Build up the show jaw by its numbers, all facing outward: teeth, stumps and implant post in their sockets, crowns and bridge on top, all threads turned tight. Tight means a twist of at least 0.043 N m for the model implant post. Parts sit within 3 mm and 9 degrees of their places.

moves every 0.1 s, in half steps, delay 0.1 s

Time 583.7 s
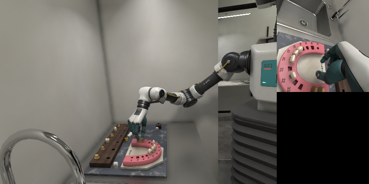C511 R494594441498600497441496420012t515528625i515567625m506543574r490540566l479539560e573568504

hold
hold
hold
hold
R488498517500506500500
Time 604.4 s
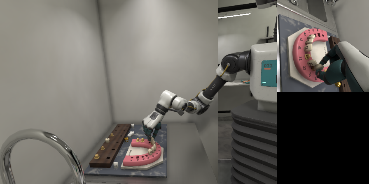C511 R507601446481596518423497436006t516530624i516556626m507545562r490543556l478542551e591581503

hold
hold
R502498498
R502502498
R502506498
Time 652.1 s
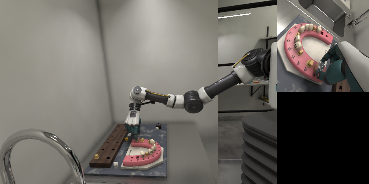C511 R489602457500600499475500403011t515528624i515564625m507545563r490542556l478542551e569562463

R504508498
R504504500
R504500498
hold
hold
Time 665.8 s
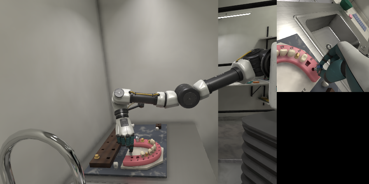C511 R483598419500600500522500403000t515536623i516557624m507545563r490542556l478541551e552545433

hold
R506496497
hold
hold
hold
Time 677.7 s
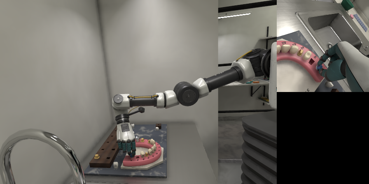C511 R483604419500600498522498403000t510537624i520555625m507545570r490542562l478541556e551543433

hold
R506496499t508513496
Rt504500500i499501500
Rt504498500i499503500
Rt504495500i499505500
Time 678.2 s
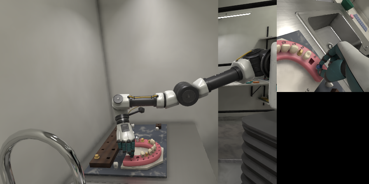C511 R483604420500600498522498403001t513535624i517558625m507545570r490542562l478541556e551543433

Rt501497499
R506496497t495499500i504502500
Rt490502500i508498500
Rt489505500i510495500
Rt493506499i507494499
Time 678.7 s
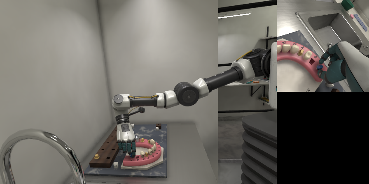C511 R483604420500600498522498403005t509533624i522560625m507545570r490542562l478541556e551543433

Rt500508499i501492499
Rt507511498i496489497
Rt510512498i494488496
Rt511507499i496493497
hold
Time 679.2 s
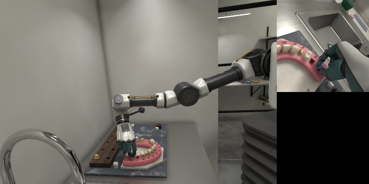C511 R483604420500600498522498403000t507540623i523553624m507545570r490542562l478541556e551543433

Rt511508498i498493497
Rt510509497i497492496
Rt510510496i496491496
Rt510510496
Rt510512495
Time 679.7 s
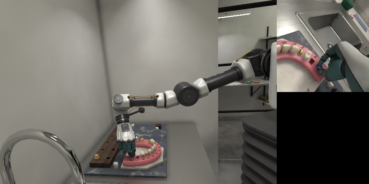C511 R483604420500600498522498403000t510537624i519556625m507545570r490542562l478541556e551543433

hold
hold
Rt504499500i498502500
Rt504496500i498505500
Rt503496500
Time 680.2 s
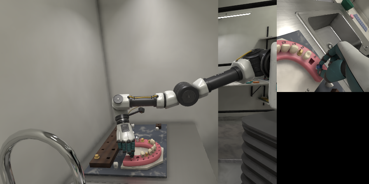C511 R483604420500600498522498403003t514534624i516558625m507545570r490542562l478541556e551543433

Rt498498500i503503500
Rt492501500i507500500
Rt489504500i510497500
R504496498t490505500i508495500
Rt497507499i503493499
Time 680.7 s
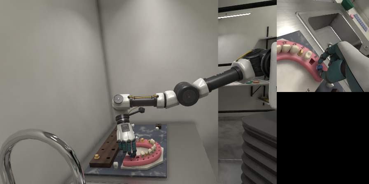C511 R483604420500600498522498403003t507534624i524559625m507545570r490542562l478541556e551543433

Rt505510499i498490498
R506496497500500500500t510512498i495488496
Rt511507499i495492497
hold
Rt510507498
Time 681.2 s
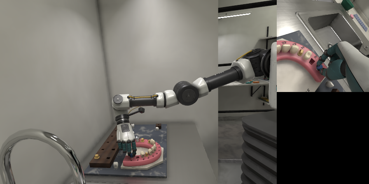C511 R483604420500600498522498403000t507539624i523553624m507545570r490542562l478541556e551542433

Rt510509497i497492497
R504496500t510510496i497492496
Rt510511496i497491496
Rt510512495
Ri499489495
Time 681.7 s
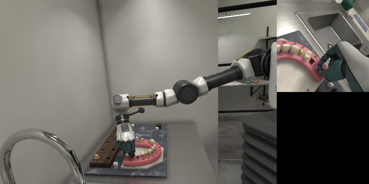C511 R483604420500600498522498403000t511536624i519556625m507545570r490542562l478541556e550541433

Rt508513495
Rt504500500i499501500
Rt503497500i499504500
Rt503495500i499505500
Rt500497500i501503500
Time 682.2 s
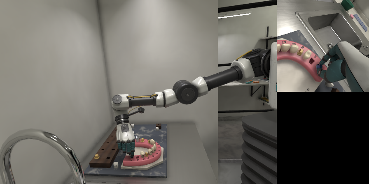C511 R483604420500600498522498403004t516533624i516560625m507545570r490542562l478541556e550541433

Rt494499500i505501500
R506496497t489503500i509497500
Rt489505500i510495500
Rt494507499i505494499
Rt502509499i499492498
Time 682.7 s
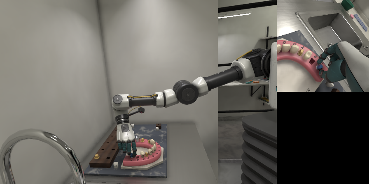C511 R483604420500600498522498403000t504536624i527557625m507545570r490542562l478541556e550541433

Rt508511498i495489497
Rt510511498i495488497
Rt510507499i496492498
Ri497493497
Rt510508498
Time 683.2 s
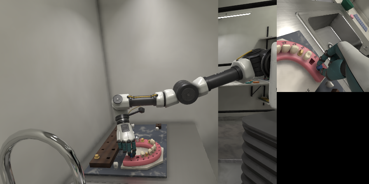C511 R483604420500600498523498403000t507539624i523554625m507545570r490542562l478541556e550541433

Rt511509497i498492496
Rt511510496i497491495
Ri497490495
Ri497489495
Rt508512495
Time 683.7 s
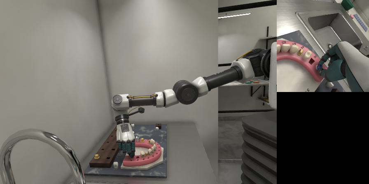C511 R483604420500600498523498403000t512536624i518556625m507545570r490542562l478541556e550541433

Rt508513495
Rt504498499i500502500
Rt503495500i499505500
R508496499t502496500i500505500
Rt497498500i504503500
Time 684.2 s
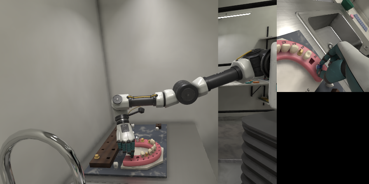C511 R483604420500600498523498403004t516533623i516559624m507545570r490542562l478541556e550541433

Rt491502500i508499500
Rt489505500i510496500
Rt491506500i507494500
Rt499507499i502493499
Rt506510498i497490497
